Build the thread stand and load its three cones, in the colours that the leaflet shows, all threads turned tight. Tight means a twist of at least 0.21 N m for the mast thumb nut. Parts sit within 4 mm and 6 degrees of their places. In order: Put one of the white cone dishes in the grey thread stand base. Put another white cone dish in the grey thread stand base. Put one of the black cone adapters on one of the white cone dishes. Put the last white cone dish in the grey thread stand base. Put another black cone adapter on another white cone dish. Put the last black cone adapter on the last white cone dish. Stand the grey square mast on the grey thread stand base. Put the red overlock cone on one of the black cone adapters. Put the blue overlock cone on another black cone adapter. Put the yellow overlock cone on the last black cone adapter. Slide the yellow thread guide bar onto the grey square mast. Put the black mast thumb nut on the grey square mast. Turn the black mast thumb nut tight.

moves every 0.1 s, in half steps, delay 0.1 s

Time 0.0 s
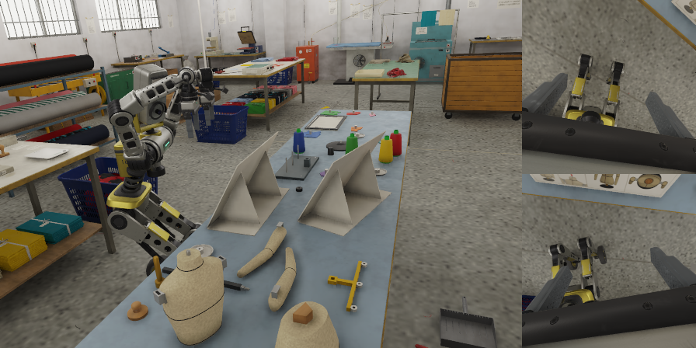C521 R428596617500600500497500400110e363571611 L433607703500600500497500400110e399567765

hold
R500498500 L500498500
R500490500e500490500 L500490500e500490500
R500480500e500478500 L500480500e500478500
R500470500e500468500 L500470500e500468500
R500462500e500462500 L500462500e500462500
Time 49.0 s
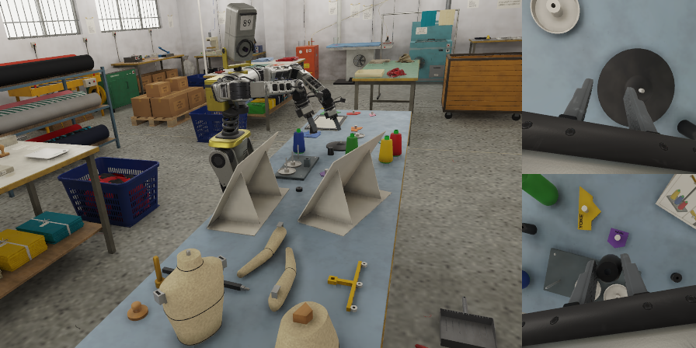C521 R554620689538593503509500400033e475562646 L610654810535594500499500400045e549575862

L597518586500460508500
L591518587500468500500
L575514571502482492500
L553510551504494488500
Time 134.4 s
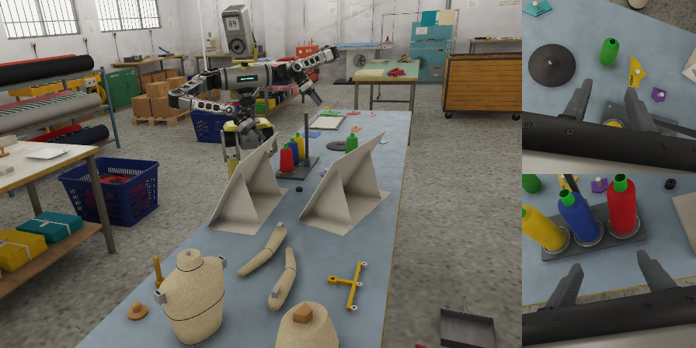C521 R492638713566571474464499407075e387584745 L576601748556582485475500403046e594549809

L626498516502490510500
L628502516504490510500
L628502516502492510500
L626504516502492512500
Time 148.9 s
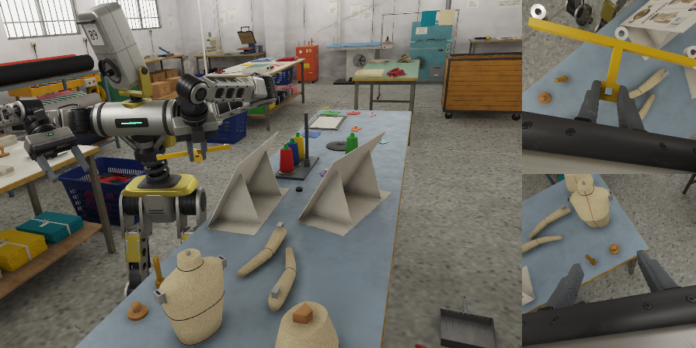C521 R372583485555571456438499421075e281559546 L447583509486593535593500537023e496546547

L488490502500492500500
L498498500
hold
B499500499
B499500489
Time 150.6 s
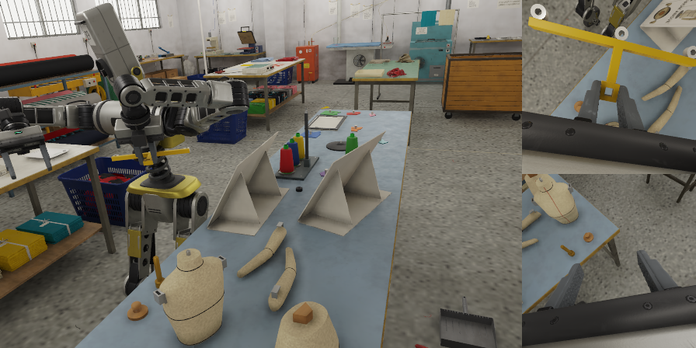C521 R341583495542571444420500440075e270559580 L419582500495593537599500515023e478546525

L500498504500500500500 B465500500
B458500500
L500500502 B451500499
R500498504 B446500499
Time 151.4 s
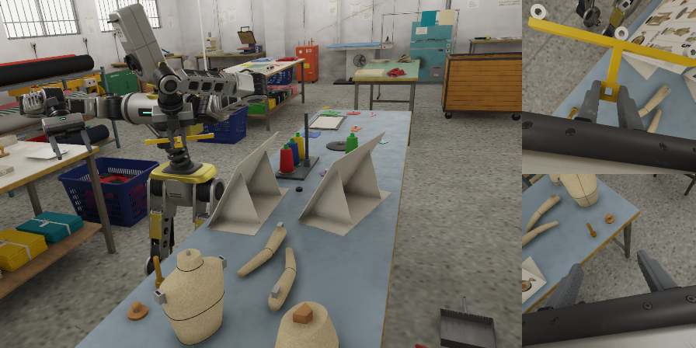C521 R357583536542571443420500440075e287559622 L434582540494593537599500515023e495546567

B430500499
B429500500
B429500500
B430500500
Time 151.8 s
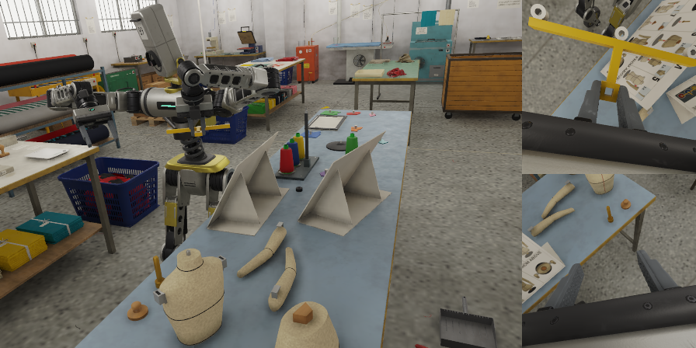C521 R368583564542571443420499440075e298559651 L446582569494593537599500515023e506546595

B432500500
B436500500
B440500499
B444500499
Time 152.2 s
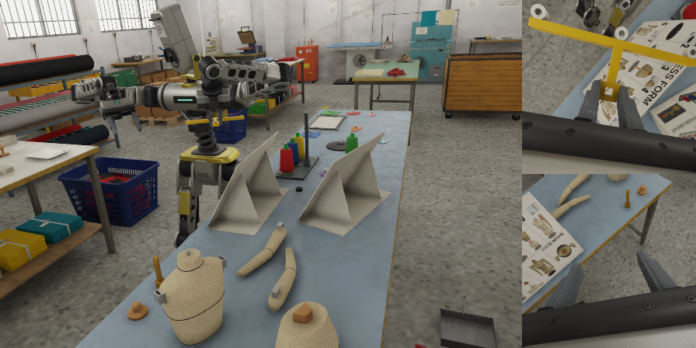C521 R379583592542571443420499440075e308559677 L456581596494593537599500515023e516546622

B449500500
B455500500
B461500500
B468500500
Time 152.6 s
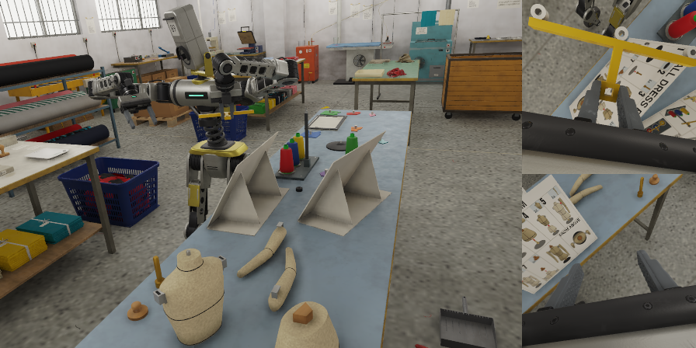C521 R387583612542571443420499440075e316559696 L464581616494593537599500514023e524546640

B476500500
B485500500
B492500500
B498500502
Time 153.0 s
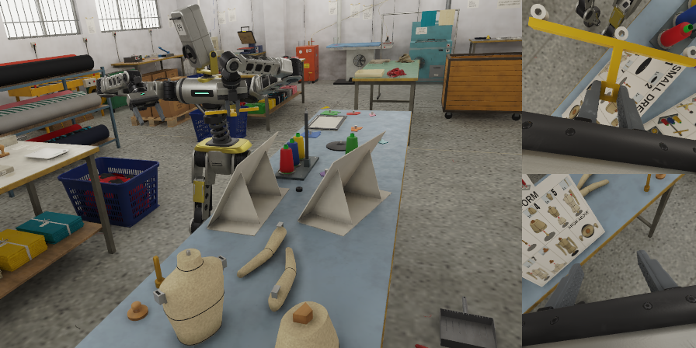C521 R390583620542571443420499440075e319559703 L467581625494593537599500514023e526546647

B500500509
B501500519
B500500529
R502500500 L502500500 B499500537
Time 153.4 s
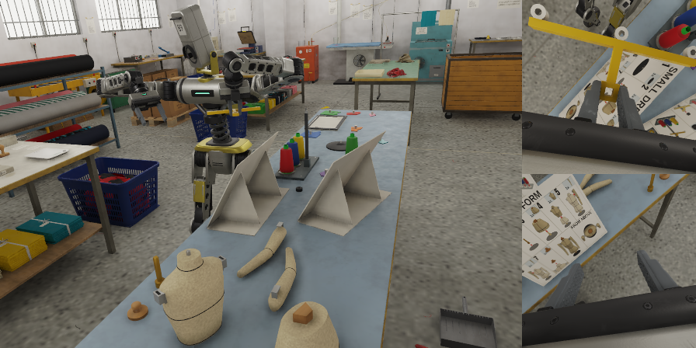C521 R394583618544571445422500437075e320559697 L471582626493593537598500518023e531546652

R502500500 L502500500 B499500545
B500500553
R502500500 L502500500 B500500560
B500500566
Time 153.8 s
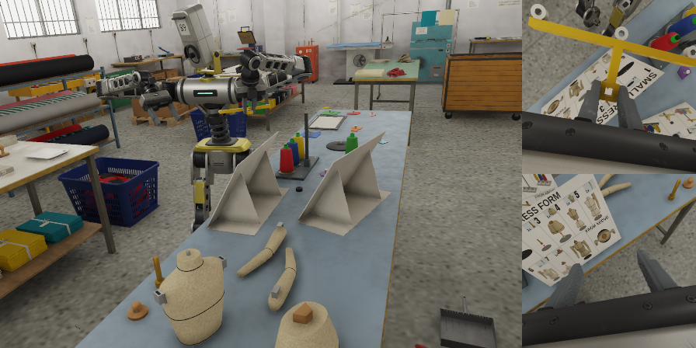C521 R412583614552571452432500427075e328559679 L487582632488593535595500532023e542546668

B500500571
R502500500 B500500575
B500500578
L500500502 B500500580
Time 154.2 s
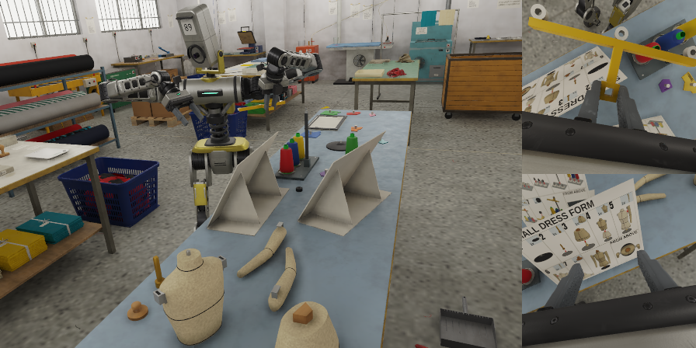C521 R439583611561571464450500414075e343559656 L508582646480593532585500552023e555546694

B500500581
B500500581
B500500580
B500500577
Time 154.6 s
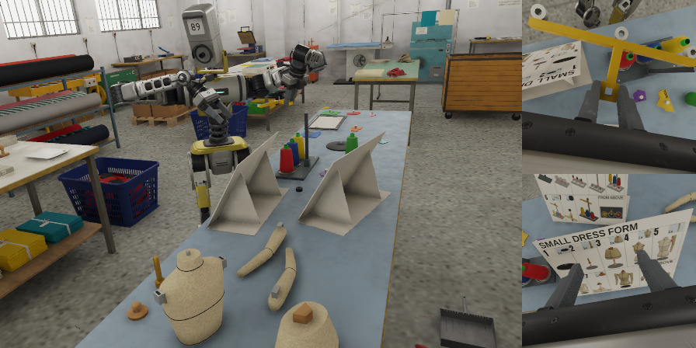C521 R469583615568571480472500404075e365559636 L528582666473593526570500571023e561546724

B500500573
B500500569
B500500564
B500500557
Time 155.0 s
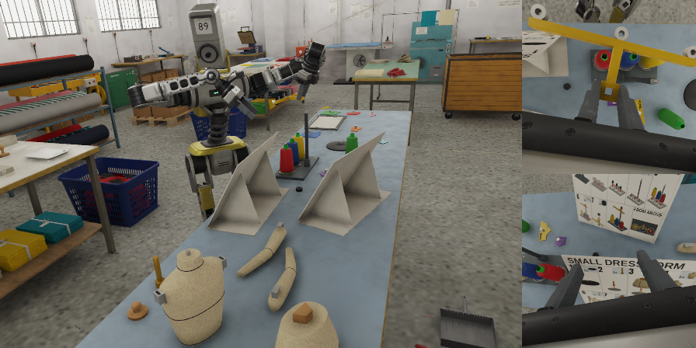C521 R494583625570571495494500400075e387559623 L540582688468593520553500585023e560546750

R498498500 B500500549
L500498498 B500500542
R498500498 B500500534
B500500525
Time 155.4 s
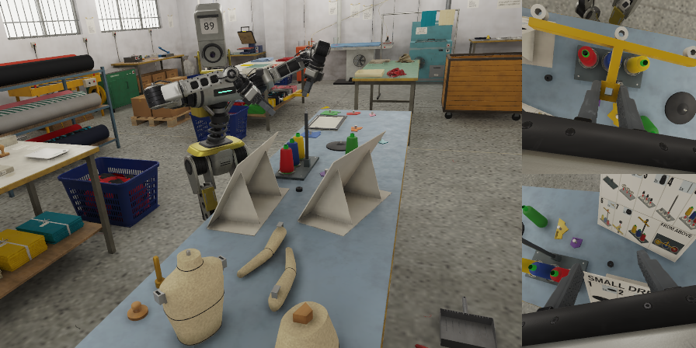C521 R509583635570571506508499400075e402559617 L546581703466593515540500592023e557546766

B500500515
R498500498 L498500498
hold
hold
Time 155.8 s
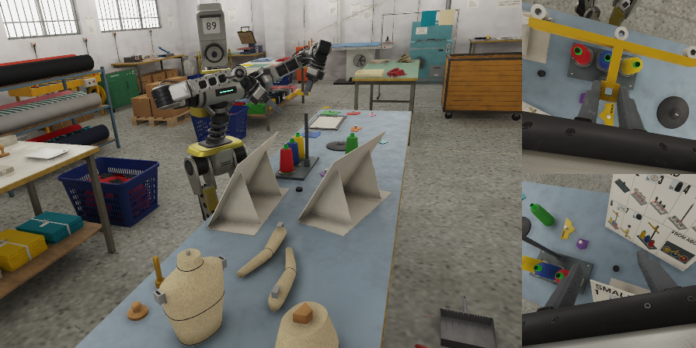C521 R512583637570571508512499401075e405559617 L547581707465593514536500593023e556546769

hold
hold
L500518502
L498538502
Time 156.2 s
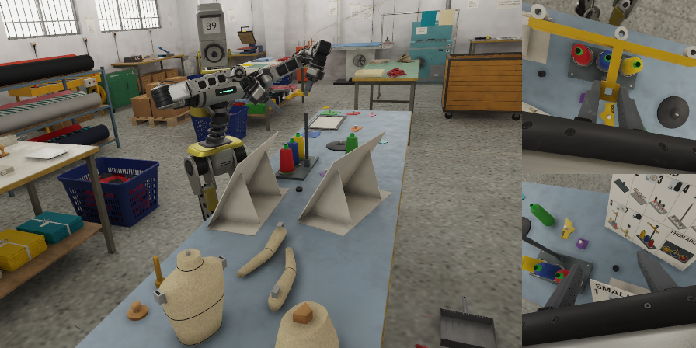C521 R512583637570571508512499401075e405559617 L547582707465593514537500593023e556547770

L500542504500502500500
L500534504
L500520502
hold
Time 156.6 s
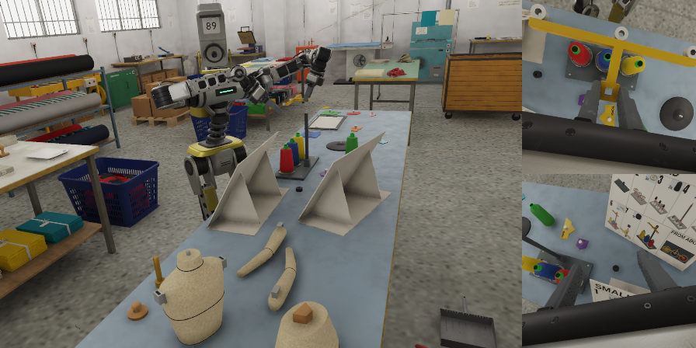C521 R512583637570571508512499401075e405559617 L546590708465593514537500593023e557550771

hold
hold
L498518500498498498500
L498534500
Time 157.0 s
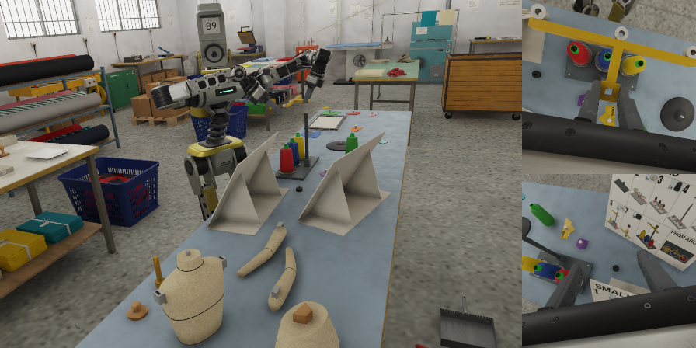C521 R512583637570571508512500401075e405559617 L546592708466593513537500593023e557550771

L500530500496498498500
L500518500494500498500
L500514500490500494500
L500514502486500494500
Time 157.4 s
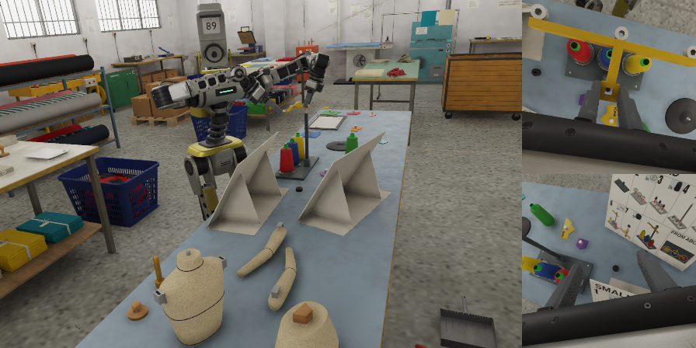C521 R512583637570571508512500401075e405559617 L546597708468594509537504593023e558553774

L498512504488500494500
L498512504492500496500
hold
hold
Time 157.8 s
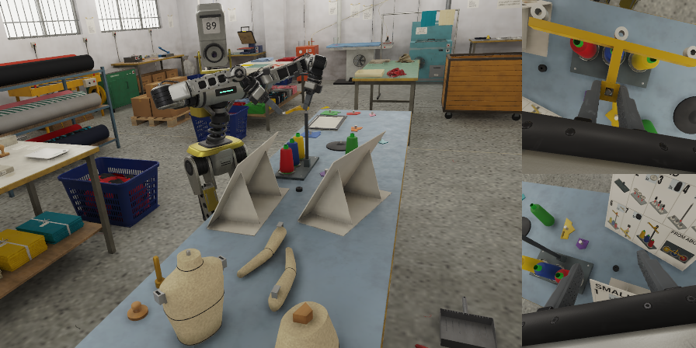C521 R512583637570571508512499401075e405559617 L546599708471596502537509593023e557555778

L498500500
hold
hold
L500504500
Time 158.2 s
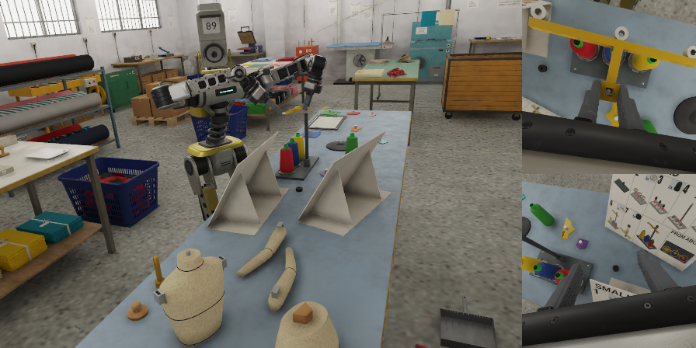C521 R512583637570571508512499401075e405559617 L546599708471596503537509593023e557555778

L500510500
L502510500506500502500
L502510498510500504500
L500510496512500506500
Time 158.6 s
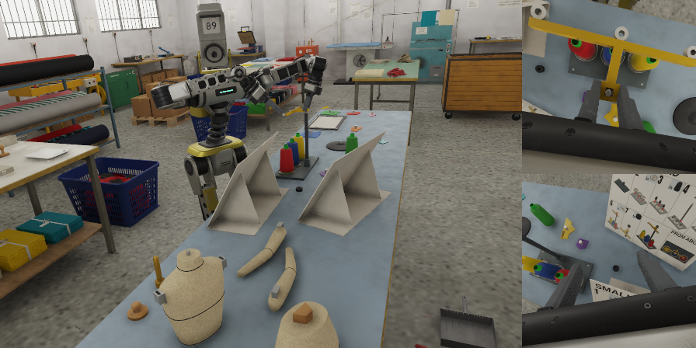C521 R512583637570571508512499401075e405559617 L546601708470595506537506593023e558555776

L500510498510500506500
L502508498508500504500
L502506498506500502500
hold
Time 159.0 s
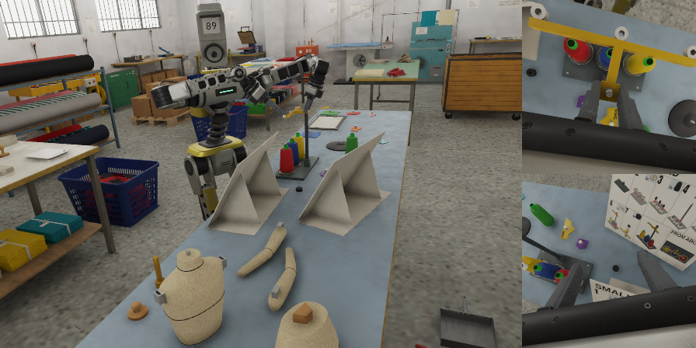C521 R512583637570571508512499401075e405559617 L546603708467593512536501593023e558554773

L500502500
hold
L500502500500500500519
hold
L500500500
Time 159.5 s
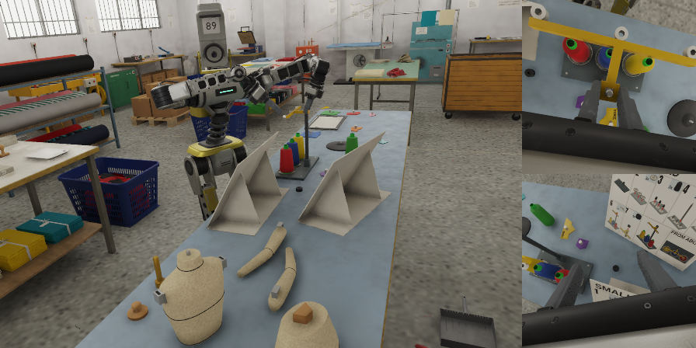C521 R512583637570571508512499401075e405559617 L546603707466593513536500593038e558554772

L508474498e496484496
L518444494
L518410492
L512386492
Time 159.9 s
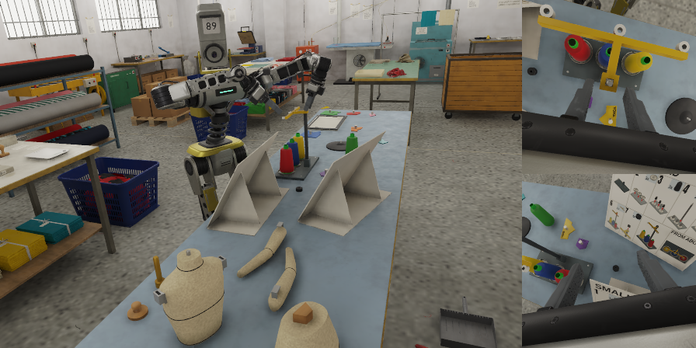C521 R512583637570571508512499401075e405559617 L548595707466593513536500593042e557550770

L507388468500500498500
L507408432498498494500
L508446396498498490500e478450400
L510482376496498488510e474464384
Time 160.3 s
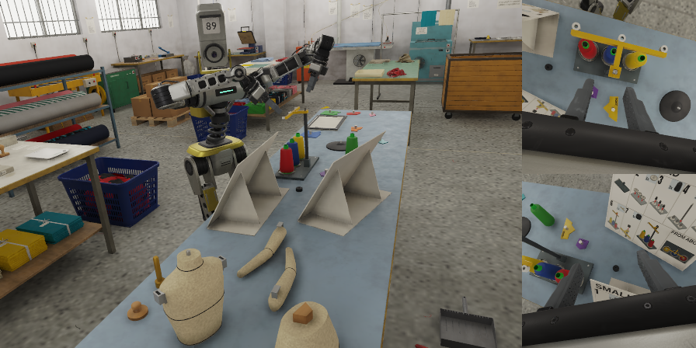C521 R512583637570571508512499401075e405559617 L551573696469594511536501593042e554539755

L510500366496498488500e466480375
L506504364496496486500
L474506378494496482500
L434508401492496478500
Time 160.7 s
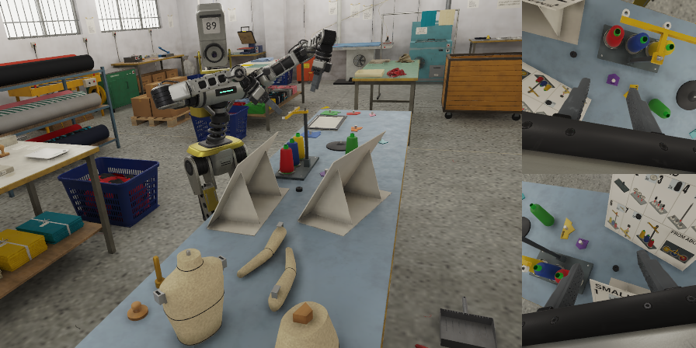C521 R512583637570571508512499401075e405559617 L552572668478597508534500594052e545536730

L417530429492496476500
L417562451492496478500
L443596465494496486500
L474622474
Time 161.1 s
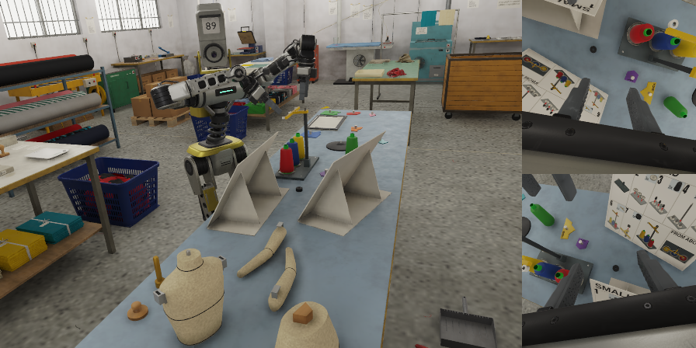C521 R512583637570571508512499401075e405559617 L535581654493600503531500595052e542536724

L492634480498498498500e516542482
L496634482498498498500
L494632482498500496500
L494632480
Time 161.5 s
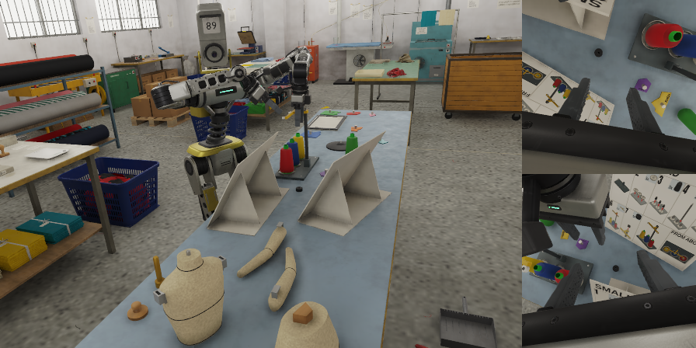C521 R512583637570571508512499401075e405559617 L532609650496600502530500595052e544546719

L494632480498500498500
L494632480498498496500
L494630482
L494626482498500496500
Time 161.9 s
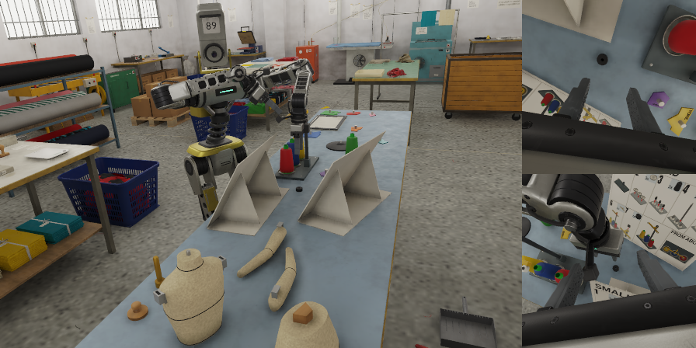C521 R512583637570571508512499401075e405559617 L531638645498600501529499596052e543561711

L496604484
L498576488498500498500
L500542494
hold
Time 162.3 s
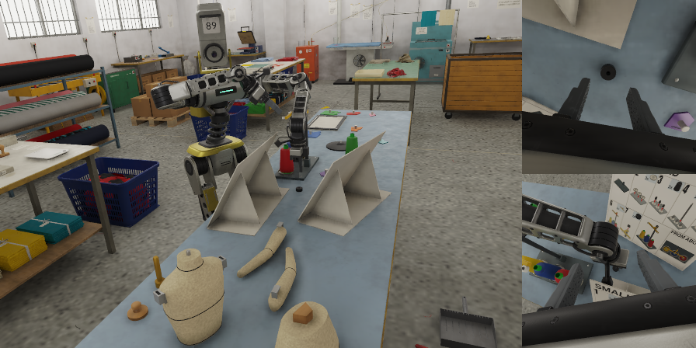C521 R512583637570571508512499401075e405559617 L530659643500600500530500596052e540572706

hold
hold
hold
L502536500
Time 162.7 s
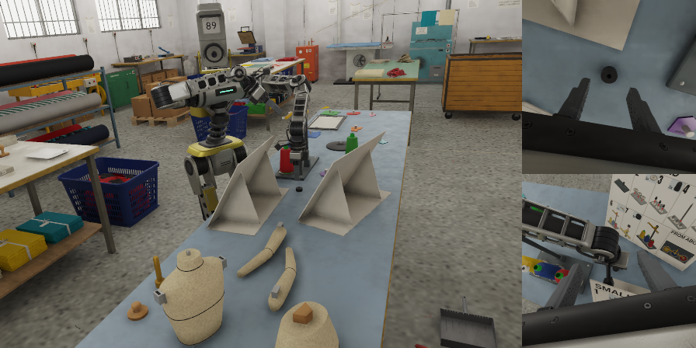C521 R512583637570571508512499401075e405559617 L530659643500600500529500596052e540572706

L502570500
L500574502
L500552500
L500528500
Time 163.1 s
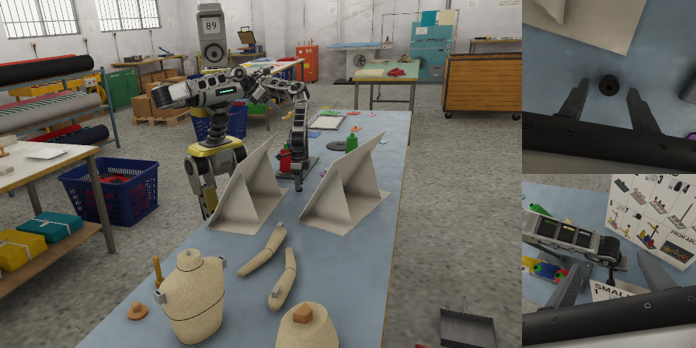C521 R512583637570571508512500401075e405559616 L530673643500600500529500596052e538581704

L500512500
hold
hold
L500498500500500500460
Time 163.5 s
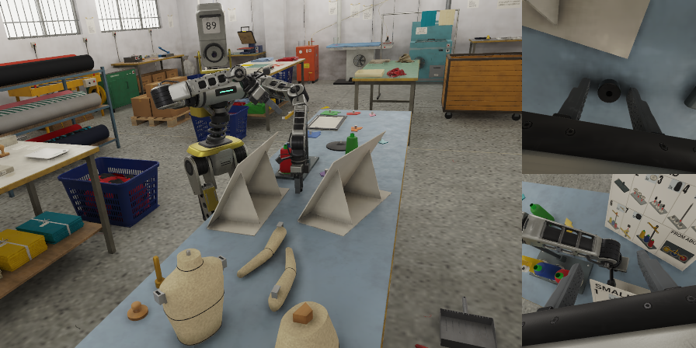C521 R512583637570571508512499401075e405559617 L530674643500600500530500596052e537582704

L500498500500500500460
L500500500500500500468
hold
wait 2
L500468502e506470500
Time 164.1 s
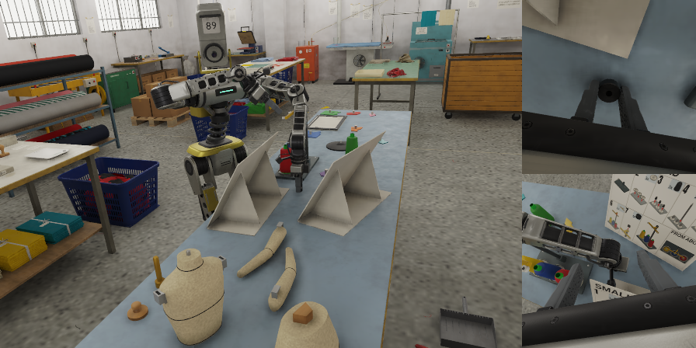C521 R512583637570571508512499401075e405559616 L530674643500600500530500596028e537582704

L500432504
L504398512500498500500
L504382522
L504370526
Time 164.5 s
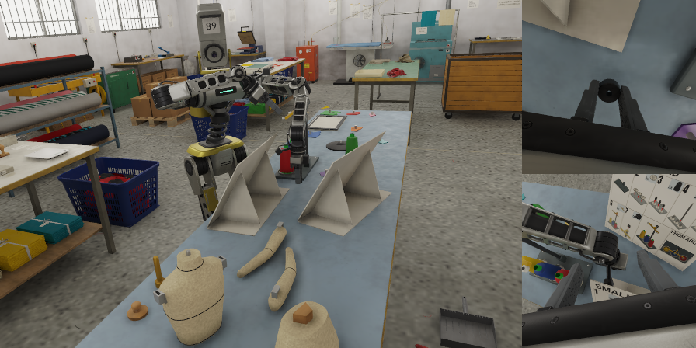C521 R512583637570571508512500401075e405559617 L531658644500600500529500596028e542567709

L502370528502498502500
L504370528502496500500
L504370528
L504368528
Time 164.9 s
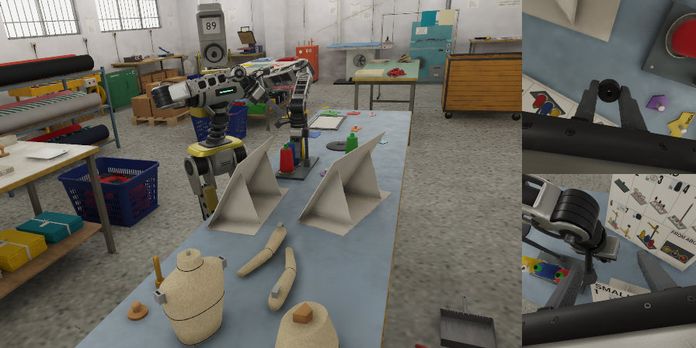C521 R512583637570571508512500401075e405559617 L532630650501600500527500596028e546550719

L504370530500498502500
L507372538502496502500e499438552
L509382552502494500500
L511406580502494500500
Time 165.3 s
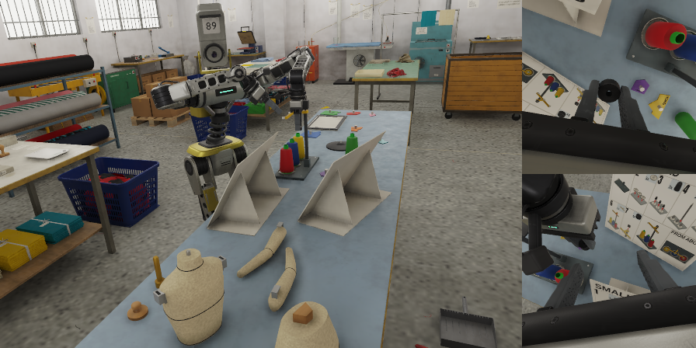C521 R512583637570571508512500401075e405559617 L533602658500600500525500597028e546537730

L516434606500492500500
L522466622500490500500
L522490630502488500500
L522506630502488502500
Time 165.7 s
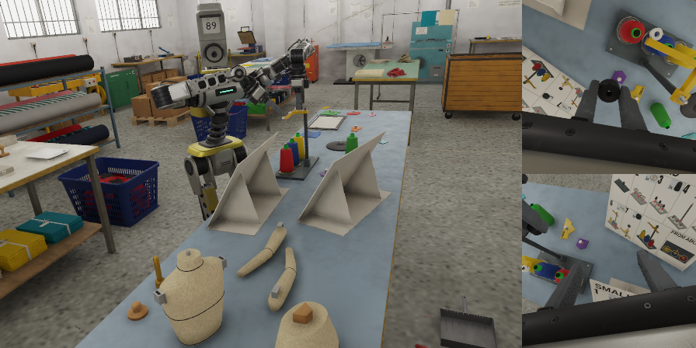C521 R512583637570571508512500401075e405559616 L537590681501600499519501598028e552535756

L520512624502490502500
L516516600502492500500e504538596
L511514570502494500500
L507508536
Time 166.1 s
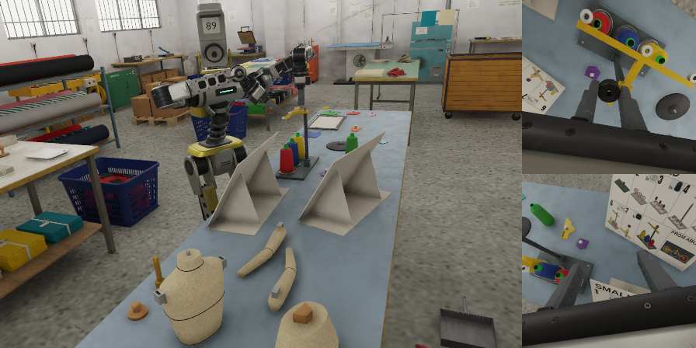C521 R512583638570571508512499401075e405559617 L540592705500600499512501599028e553543777

hold
hold
hold
L518500500
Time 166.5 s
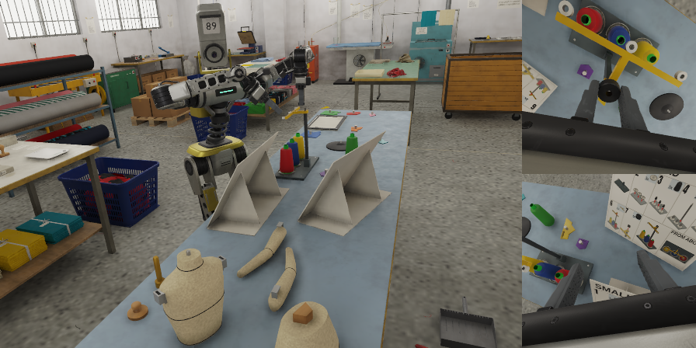C521 R512583637570571508512500401075e405559617 L541593708500600500511500599028e553544778

L532502501
L524512502
L508518500
L500516500
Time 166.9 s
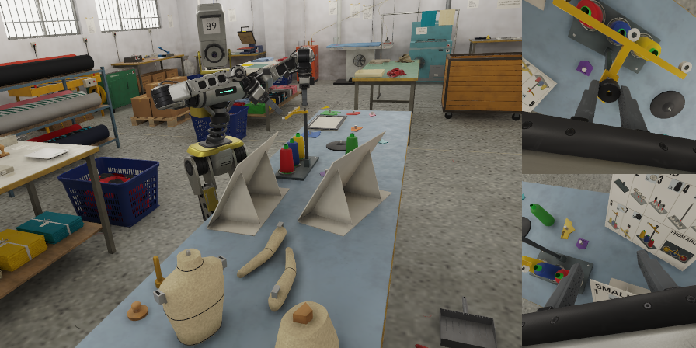C521 R512583637570571508512499401075e405559617 L546595708500600500511500599028e554546779

L500512500
L500510500
L500510500
L500510500
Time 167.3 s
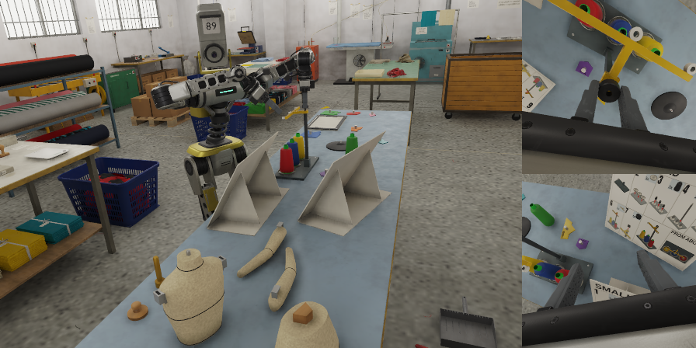C521 R512583637570571508512499401075e405559617 L545597708500600500511500599028e554547779

L500510500
L500508500
hold
L500502500
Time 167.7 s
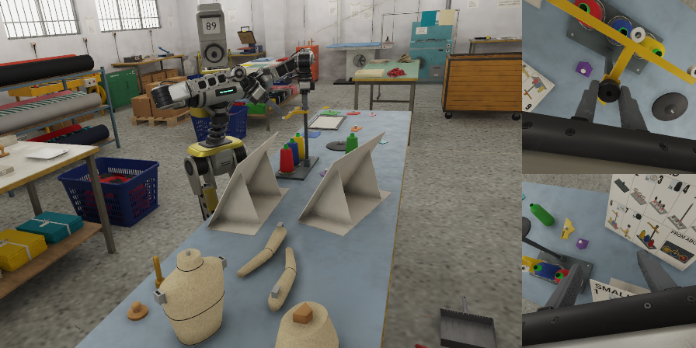C521 R512583637570571508512499401075e405559617 L546599708500600500511500599028e555548779

hold
hold
L500502500500546500500
L500502500500592500500e502504498
L500504500500610500500
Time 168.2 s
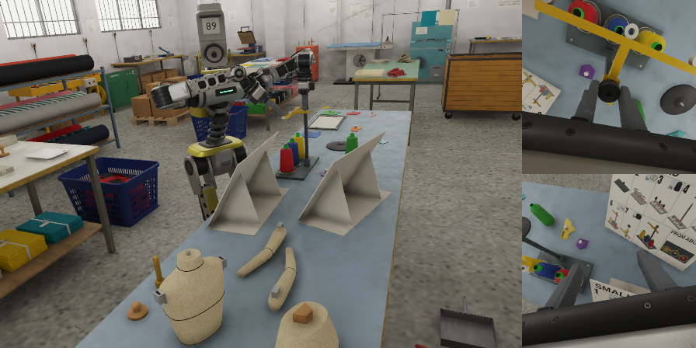C521 R512583637570571508512499401075e405559617 L546599708500600500543500590028e555548779

L500504498500612500500
L500504498500612502500e504508500
L500504498500612502500
L498504500498612502500
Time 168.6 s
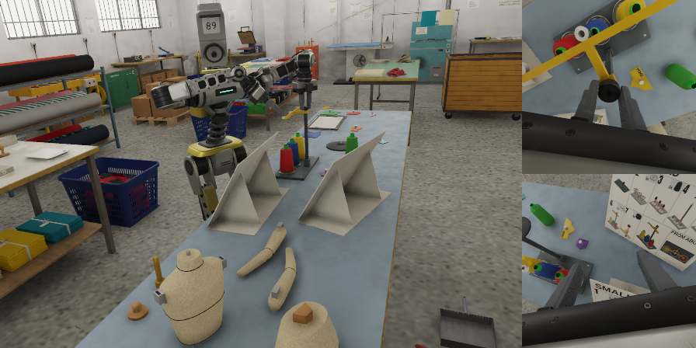C521 R512583637570571508512499401075e405559617 L546599707501600501596499529028e556549778

L498504500498612502500
L498504500500612502500e502508502
L498504500500612502500
L498504500500612502500
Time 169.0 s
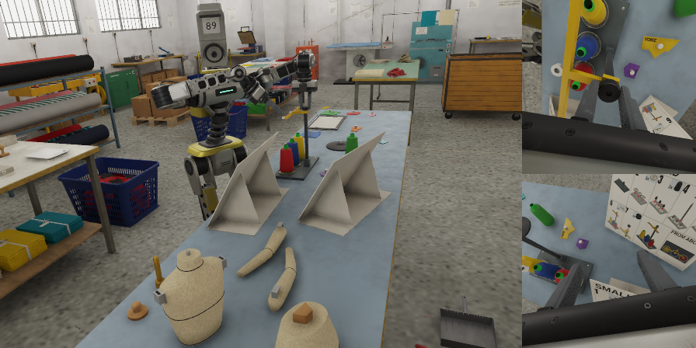C521 R512583637570571508512500401075e405559617 L546599708501600500586499449028e556552778

L498504500500612502500e500502498
L498504500502612502500
L498504500502612502500
L498504500500612502500
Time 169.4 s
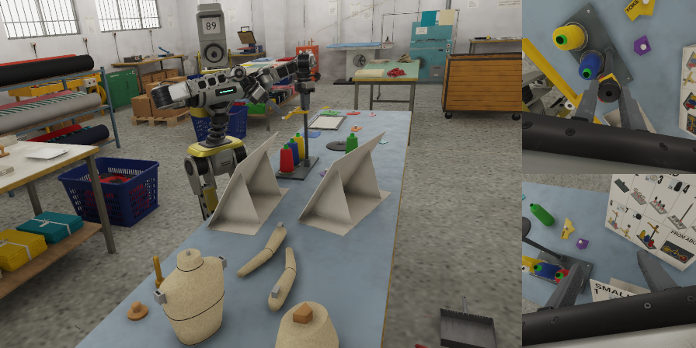C521 R512583637570571508512499401075e405559617 L545599707501600500520500402028e557553778

L498504502500612502500
L498504500500612502500e502506500
L500504500500612502500
L500504500500612502500
